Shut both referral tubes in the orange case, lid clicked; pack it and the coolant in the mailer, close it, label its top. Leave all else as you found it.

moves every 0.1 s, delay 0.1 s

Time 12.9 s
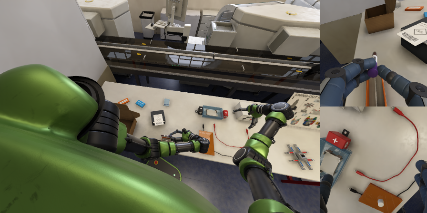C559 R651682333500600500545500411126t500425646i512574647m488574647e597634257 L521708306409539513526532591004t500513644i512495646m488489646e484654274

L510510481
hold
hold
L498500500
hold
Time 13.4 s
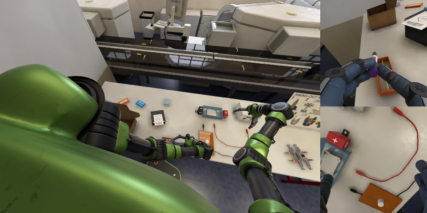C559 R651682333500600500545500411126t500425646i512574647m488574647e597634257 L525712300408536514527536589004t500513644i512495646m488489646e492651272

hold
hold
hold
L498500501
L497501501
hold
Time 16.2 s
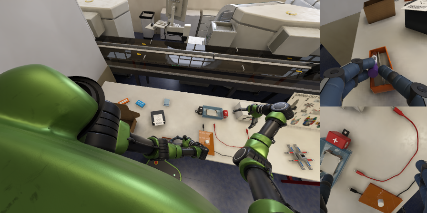C559 R651682333500600500545500411126t500425646i512574647m488574647e597634257 L522723301408536514528536589009t500516645i512494646m488487647e496649273

L500498499t500515501i500478501m500483500
L506489499t500510501
L511477498
L512462501501499499500
L506453506501498498500
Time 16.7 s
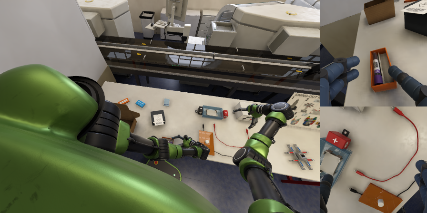C559 R651682333500600500545500411126t500425646i512574647m488574647e597634257 L523721301408536514528536589046t500532646i512470647m488469647e496649272

L490455522503494495500
L473464538504490493500
L459475551506487491500
L453483555507486490500
L451487556507486489500
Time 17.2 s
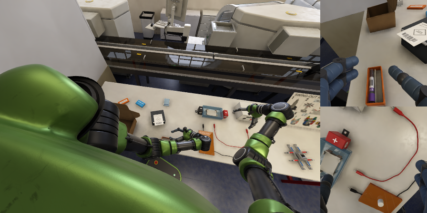C559 R651682333500600500545500411126t500425646i512574647m488574647e596634258 L522705309410542508523532592047t500533646i512468647m488468647e483654275

L451489555507486489500
L450490554507486490500
L449490554508486490500
L448490553508486490500
L446490552508486489500
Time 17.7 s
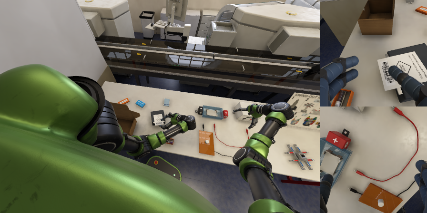C559 R651682333500600500545500411126t500425646i512574647m488574647e597634257 L500699334418557493505519598047t500533646i512468647m488468647e470657277

L445490550508486489500
L443490548508487489500
L441490546508487490500
L440490543507487490500
L438489540507486490500
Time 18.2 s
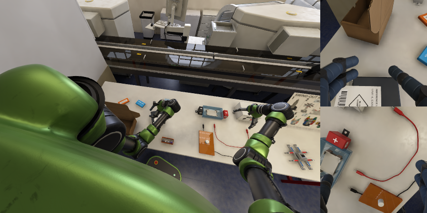C559 R651682333500600500545500411126t500425646i512574647m488574647e597634257 L478695355431571484487510599047t500533646i512468647m488468647e464657279

L436489537508486489500
L433490534508487489500
L432491531508487489500
L431491528508487490500
L430492526508487490500
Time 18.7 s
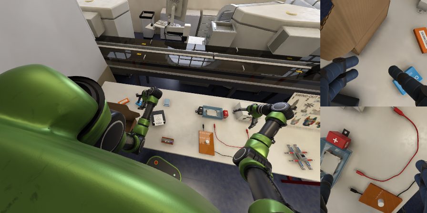C559 R651682333500600500545500411126t500425646i512574647m488574647e597634257 L451691370448583479468504595047t500533646i512468647m488468647e461657283

L429493523508487490500
L428495520508488490500
L428496518508488490500
L427497516508488490500
L427498515508488491500
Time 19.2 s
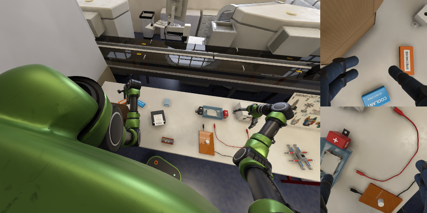C559 R651682333500600500545500411126t500425646i512574647m488574647e597634257 L422689380465592480451500587047t500533646i512468647m488468647e456655291

L427500515508489491500
L428502514508489492500
L428504513508489492500
L429506513508488492500
L429507513508488492500
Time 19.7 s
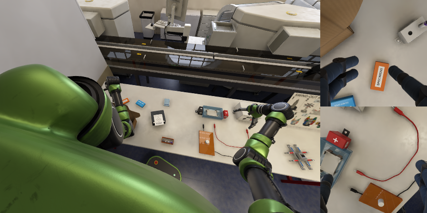C559 R651681333500600500545500411126t500425646i512574647m488574647e597634257 L392690387481597486436499577047t500533646i512468647m488468647e445651302

L430508514508488493500
L430509513507489493500
L433510513507489494500
L438510512507490494500
L449508509506491495500
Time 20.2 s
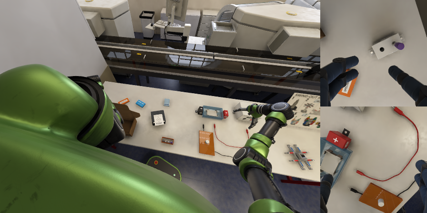C559 R651681333500600500545500411126t500425646i512574647m488574647e598633257 L363694393495600494424500565047t500533646i512468647m488468647e428641313

L462505506505493496500
L478502502
hold
hold
hold
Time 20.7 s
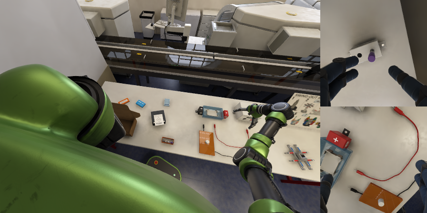C559 R652681333500600500545500411126t500425646i512574647m488574647e598633257 L347697396501600499418501557047t500533646i512468647m488468647e416632320

L501499499
hold
L500505499t500494500i500505500m500505500
L501515499
L502524498501500501500t500494500i500505500m500505500
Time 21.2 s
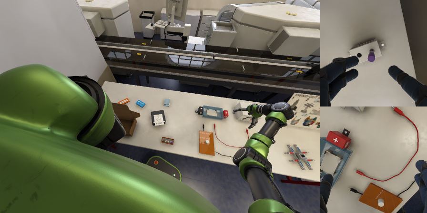C559 R651681333500600500545500411126t500425646i512574647m488574647e598633257 L347697396500600500418500557046t500532646i512469647m488469647e416632320

L502527498t500494500i500505500m500505500
L502525498t500494500i500505500m500505500
L501522499t500494500i500505500m500505500
L501517498t500494500i500505500m500505500
Lt500494500i500505500m500505500
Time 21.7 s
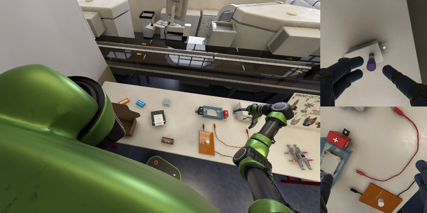C559 R651681333500600500545500411126t500425646i512574647m488574647e598633257 L348708396499600500418499557028t500522646i512477647m488476647e415630321

L500503498t500494500i500505500m500505500
Lt500494500i500505500m500505500
Lt500494500i500505500m500505500
Lt500494500i500505500m500505500
Lt500494500i500505500m500505500
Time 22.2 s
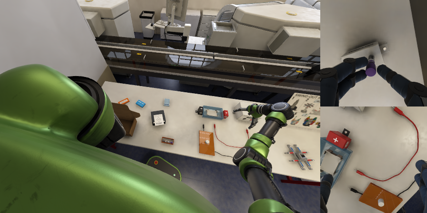C559 R652681333500600500545500411126t500425646i512574647m488574647e598633257 L348711396499600500418499557013t500513646i512483647m488483647e415629322

Lt500499500i500505500m500501500
Lt500500499i500505500
Lt500494497i500503498m500505498
Lt500489496i500504498m500507498
Lt500489496m500507498
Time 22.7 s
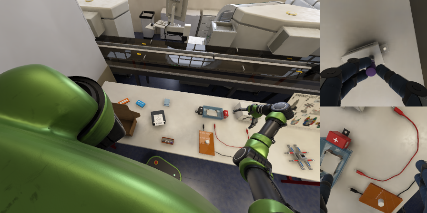C559 R651681333500600500545500411126t500425646i512574647m488574647e598633257 L348711396499600500418499557008t500512646i512488647m488485647e415629322

L501493498i500505498
L501482498t500492497m500508497
L501471499m500509497
L500464499i500506498
L500464499
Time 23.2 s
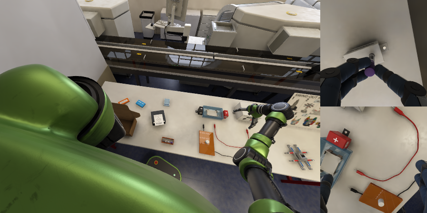C559 R652681333500600500545500411126t500425646i512574647m488574647e598633257 L348706396499600500418499557006t500509646i512487647m488485647e416631320

L500468498
L500476498t500491496
L501486498
Li500506497
Li500507497m500510496
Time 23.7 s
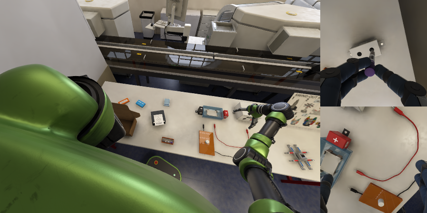C559 R651681333500600500545500411126t500425646i512574647m488574647e598633257 L348695396499600500418499557005t500509646i512487647m488485647e417633319

L500498499
hold
Lt500490496
hold
L501498498
Lt500490495m500510496
Li500507497
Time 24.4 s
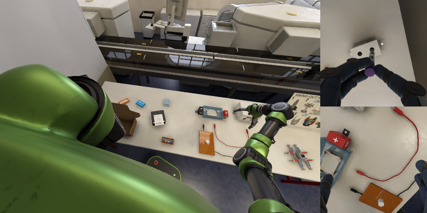C559 R652681333500600500545500411126t500425646i512574647m488574647e598633257 L348694396499600500418499557005t500509646i512488646m488485647e417633319

L501498498
hold
hold
hold
L514497495499502501500
L528495493497505503500
